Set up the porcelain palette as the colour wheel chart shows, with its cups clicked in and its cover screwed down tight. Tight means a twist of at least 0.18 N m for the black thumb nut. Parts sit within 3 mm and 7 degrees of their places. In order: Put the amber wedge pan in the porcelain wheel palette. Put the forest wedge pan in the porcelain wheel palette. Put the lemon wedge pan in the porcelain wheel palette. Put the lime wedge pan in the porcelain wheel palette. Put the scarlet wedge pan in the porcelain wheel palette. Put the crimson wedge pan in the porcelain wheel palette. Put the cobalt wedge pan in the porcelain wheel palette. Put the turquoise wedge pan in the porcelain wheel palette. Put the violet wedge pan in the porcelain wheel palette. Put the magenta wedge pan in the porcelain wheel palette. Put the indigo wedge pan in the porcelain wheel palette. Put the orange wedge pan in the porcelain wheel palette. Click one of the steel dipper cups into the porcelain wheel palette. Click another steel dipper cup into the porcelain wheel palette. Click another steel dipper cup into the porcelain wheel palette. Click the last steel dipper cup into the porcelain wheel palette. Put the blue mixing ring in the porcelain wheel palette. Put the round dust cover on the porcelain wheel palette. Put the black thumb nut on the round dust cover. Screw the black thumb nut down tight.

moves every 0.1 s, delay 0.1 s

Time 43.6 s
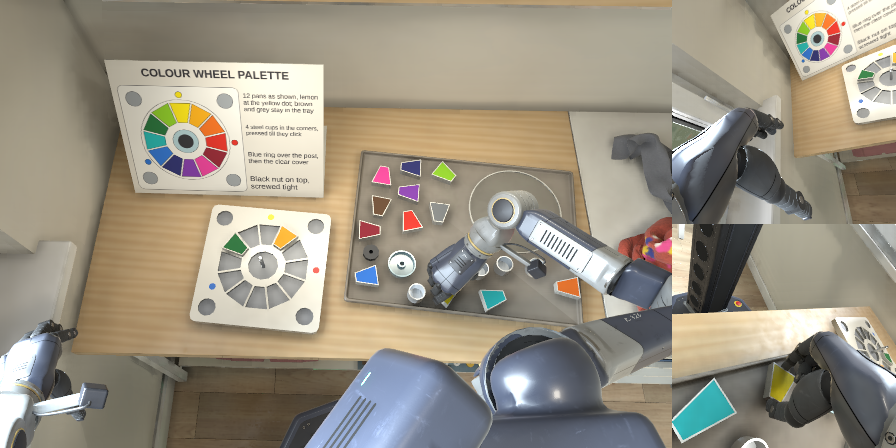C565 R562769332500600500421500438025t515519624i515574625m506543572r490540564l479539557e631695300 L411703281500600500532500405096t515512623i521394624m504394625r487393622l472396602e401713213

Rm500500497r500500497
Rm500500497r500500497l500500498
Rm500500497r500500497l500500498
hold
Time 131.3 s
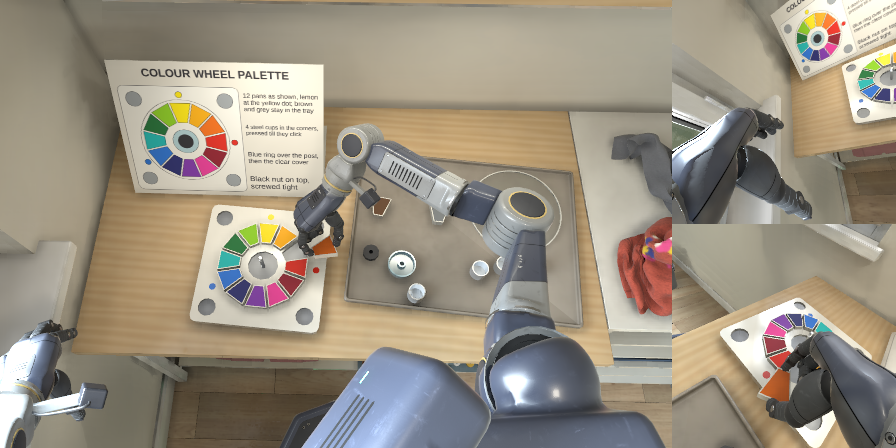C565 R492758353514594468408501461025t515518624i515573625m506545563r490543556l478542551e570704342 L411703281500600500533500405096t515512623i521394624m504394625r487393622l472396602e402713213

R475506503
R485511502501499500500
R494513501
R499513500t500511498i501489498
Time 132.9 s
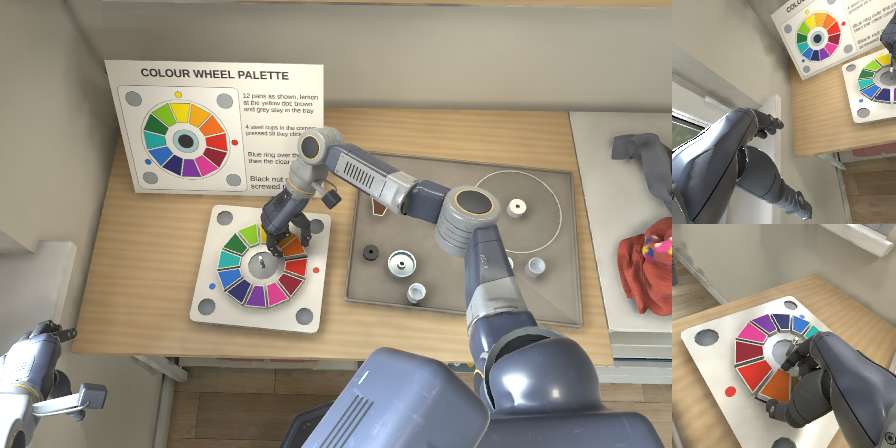C565 R482765354515594469409501458026t515518624i515573626m506545565r490543557l478541552e559706341 L411703281500600500532500405096t515512623i521394624m504394625r487393622l472396602e402713213

hold
R502500500
R502501499500501501500
R502502499
R502504499
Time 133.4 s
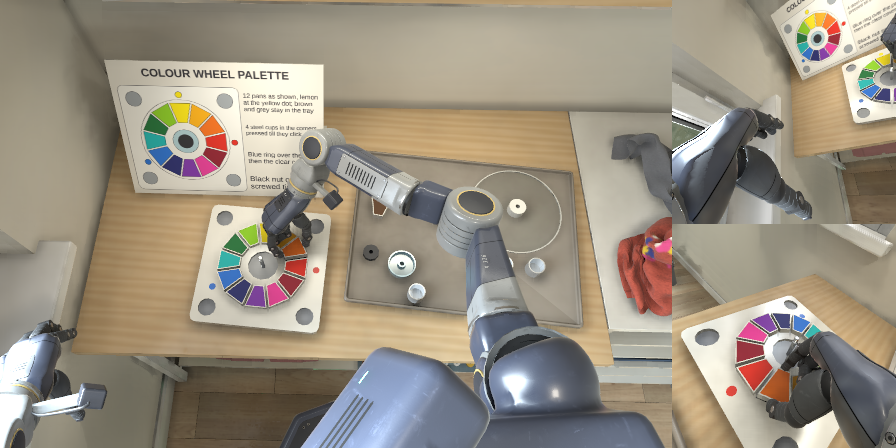C565 R482766354514594469409500459026t515518624i515573626m506545565r490543557l478541552e560707341 L411703281500600500532500405096t515512623i521394624m504394625r487393622l472396602e402713213

R501504500
R501504499
R501502499
hold
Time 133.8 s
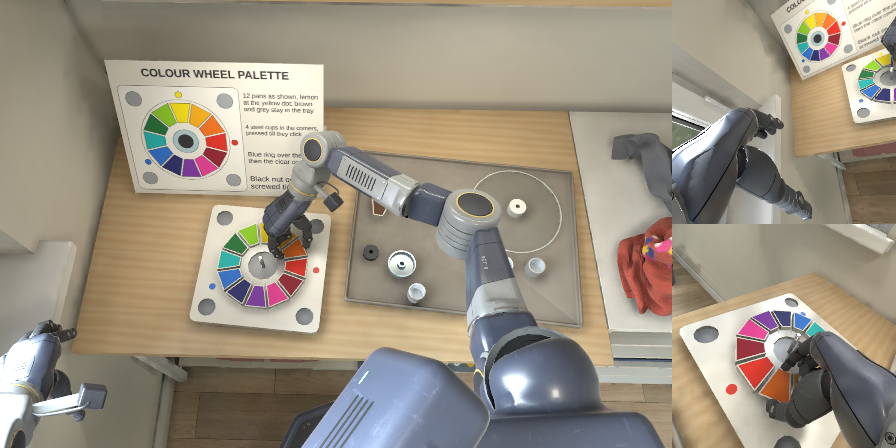C565 R482768354514594469409500459026t515518624i515573626m506545565r490543557l478541552e560708341 L411703281500600500532500405096t515512623i521394624m504394625r487393622l472396602e402713213

hold
R501500500t500504500i500496500
R501501500t501500500i500499500
Rt500498500i500502500
R501500499t500497500i500503500
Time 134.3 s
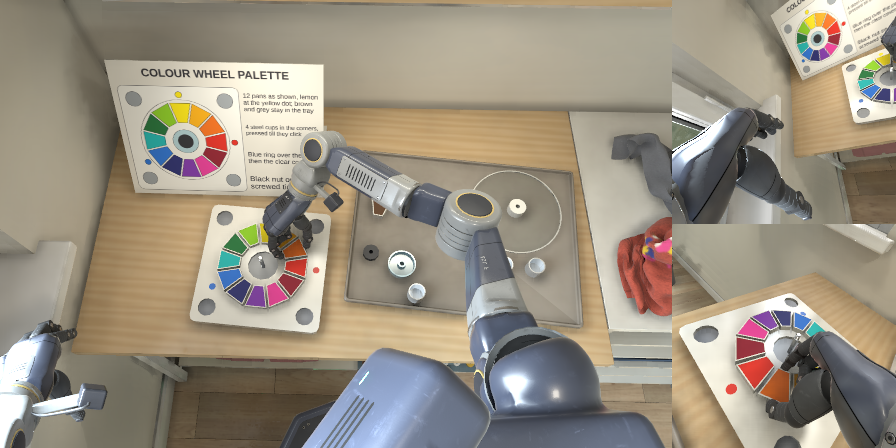C565 R482767355514594469409500459028t515517624i515574626m506545565r490543557l478541552e559708341 L411703281500600500532500405096t515512623i521394624m504394625r487393622l472396602e402713213

R501495499t500496500i500504500
R501488499t500495500i500507500m500499502r500500502l500500502
R501478499t500498500i500505500m500499505r500498503e504488505
R502473499m500499507r500499503l500498505
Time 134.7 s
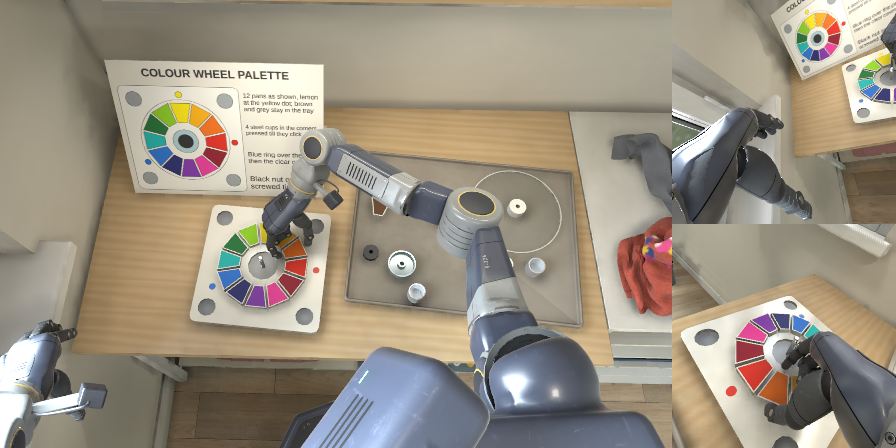C565 R482763354514594469409500459035t515512624i515581626m506544567r490542559l478541554e561705342 L411703281500600500532500405096t515512623i521394624m504394625r487393622l472396602e402713213

R502476500m500500506r500497504
R501483499m500500504r500498504l500500503
R501491499l501500502
Rm500500501r500500502l501500502
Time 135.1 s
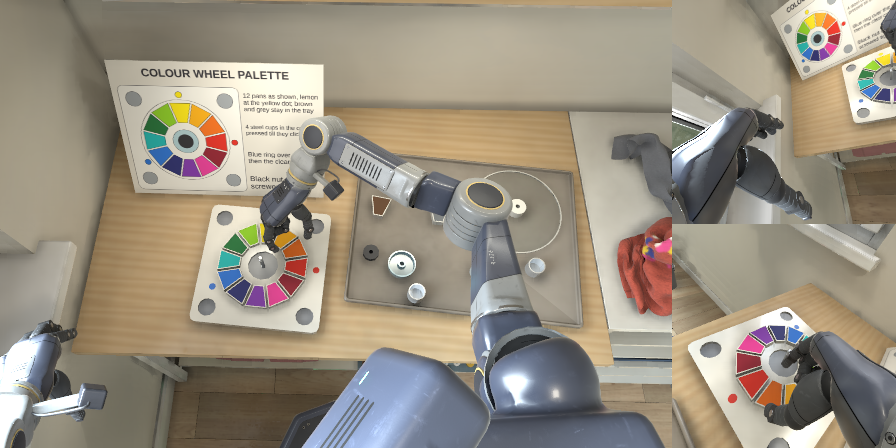C565 R482755354514594469409500459035t515512624i515581626m506544573r490539563l478540558e562702343 L411703281500600500532500405096t515512623i521394624m504394625r487393622l472396602e401713213

Rm500500501r500500502
hold
Rr500501501
Rt500498500i501504500m500500504
Rt500490501i503512501m499505523
Rt500482500i505518500m498529544
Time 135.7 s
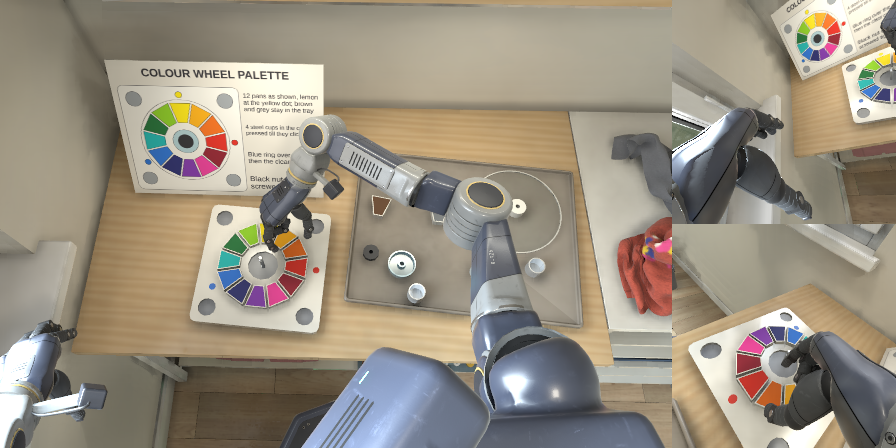C565 R482755354514594469409500459037t515512624i516583626m506543577r490540566l479539559e562702343 L411703281500600500532500405096t515512623i521394624m504394625r487393622l472396602e401713213

Rt500479498i506517499m498554544
Rt500485498i506513498m499551528
Rm503536507
Rm502516499
